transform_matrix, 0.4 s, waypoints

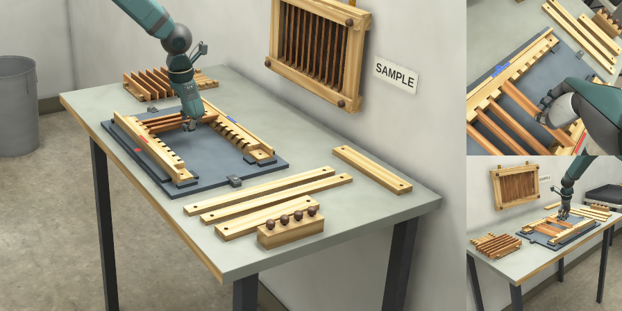R 654 -134 56, 7 58 -81, 6 -81 -58, 3, tips 15 37 124, 21 55 125, 4 54 125. Base. Camera -55 -1528 763, 46 76 -46, 86 -51 1
matrix: 0.995 0.063 0.072 0.654 0.009 -0.815 0.579 -0.134 0.095 -0.576 -0.812 0.056; gripper: 0.003; thumb: 0.015 0.037 0.124; index: 0.021 0.055 0.125; middle: 0.004 0.054 0.125
base: 0.000 0.000 0.000

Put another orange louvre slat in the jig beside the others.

matrix: 0.994 0.067 0.081 0.659 0.009 -0.817 0.576 -0.128 0.105 -0.572 -0.814 0.048; gripper: 0.000; thumb: 0.016 0.047 0.121; index: 0.021 0.049 0.123; middle: 0.004 0.051 0.123
